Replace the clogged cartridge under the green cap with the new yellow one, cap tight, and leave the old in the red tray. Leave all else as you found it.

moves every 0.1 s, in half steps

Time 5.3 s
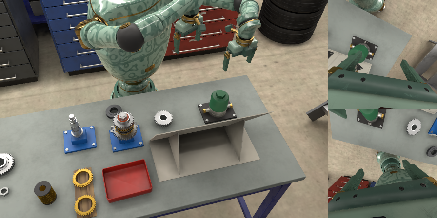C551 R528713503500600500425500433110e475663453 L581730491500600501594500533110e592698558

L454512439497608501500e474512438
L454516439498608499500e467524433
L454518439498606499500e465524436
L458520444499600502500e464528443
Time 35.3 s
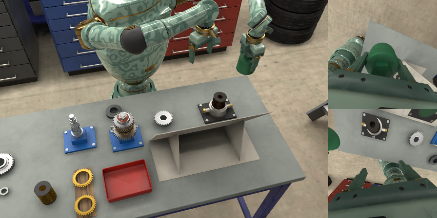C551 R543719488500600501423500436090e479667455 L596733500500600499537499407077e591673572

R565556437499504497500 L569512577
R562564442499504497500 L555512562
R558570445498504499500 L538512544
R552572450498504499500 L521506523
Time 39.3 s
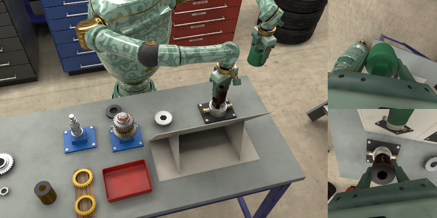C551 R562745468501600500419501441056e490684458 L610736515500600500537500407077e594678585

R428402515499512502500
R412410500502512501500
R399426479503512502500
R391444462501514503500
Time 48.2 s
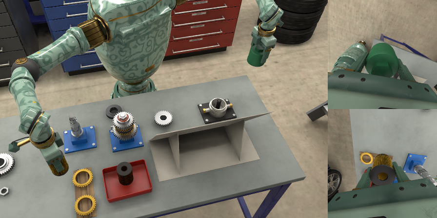C551 R416731376500600499443501582057e384690440 L610736515501600500537500407077e594678585

R595444563
R597454564503498499500
R600460566
R602466567
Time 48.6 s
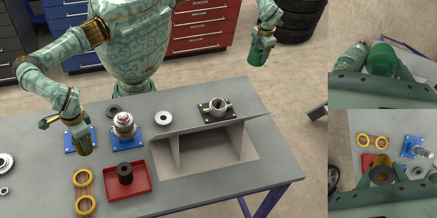C551 R438721389500600499443501582057e387686439 L610736515501600500537500407077e594678585

R604472568
R605478566
R605484566502500501500
R605488569
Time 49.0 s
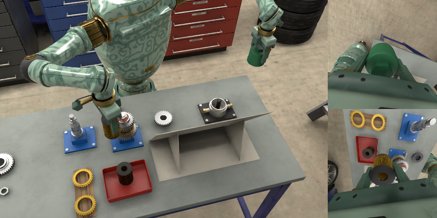C551 R461717403500600499443501582057e396682435 L610736515501600500537500407077e594678585

R605490569
R606494567
R606500567e578484484
R606504567e587482488
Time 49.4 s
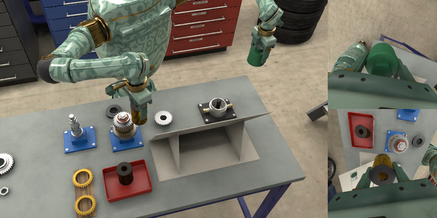C551 R484716417500600499443501582057e412678431 L610736515501600500537500407077e594678585

R605506569e592488491
R605510569e600498494
R606514567501500498500
R606516567
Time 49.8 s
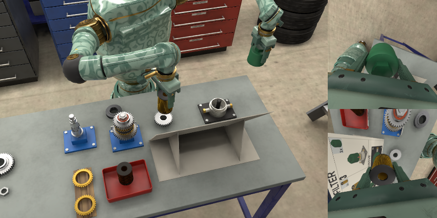C551 R507719432500600499443500582057e433676430 L610736515501600500537500407077e594677585

R606520567
R605524566
R605528566
R603532565
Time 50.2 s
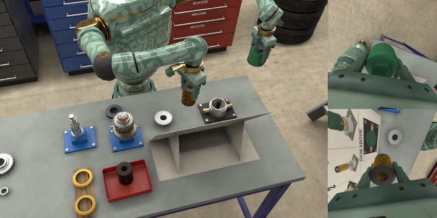C551 R530724446500600500443500582057e456678435 L610736515501600500537500407077e594678585

R603536565
R601542564
R600546563
R592548560
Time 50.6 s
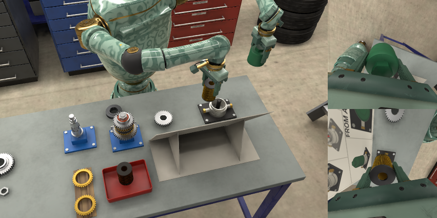C551 R552734459500600500443500582057e478682446 L610736515501600500537500407077e594678585

R582548554
R564540542
R545532530
R524518518
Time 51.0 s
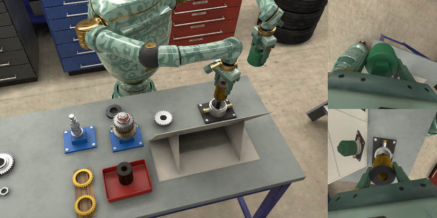C551 R564742467500600500443500582057e491688459 L610736515501600500537500407077e594678585

hold
hold
hold
R496514499
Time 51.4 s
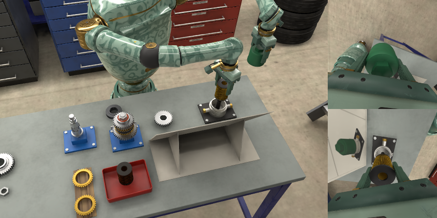C551 R565742467501600500443501582057e492689460 L610736515501600500537500407077e594678585

R494528498e499524490
R494534498
R497538501
R499544502
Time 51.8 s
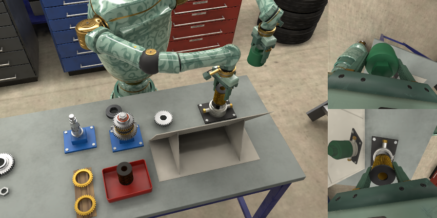C551 R564751467501600500443501582057e491694458 L610736515501600500537500407077e594678585

R499548502
R498550499
R498546499
R500534500
